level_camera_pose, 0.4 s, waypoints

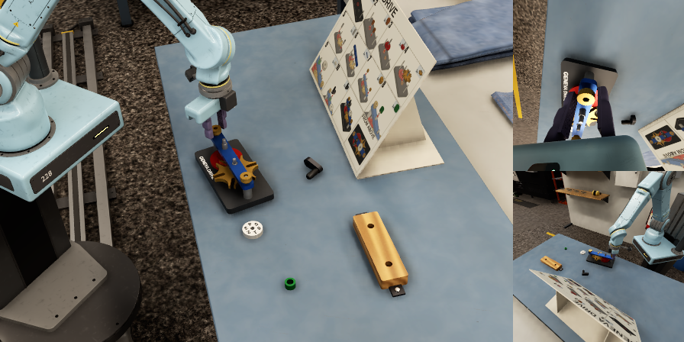R -149 985 1279, 0 100 0, 64 0 77, 32. Camera 1064, -5 66 75, 100 7 0
R463746570500600500564500577032

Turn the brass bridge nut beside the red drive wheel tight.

R459746570500600500476501597032
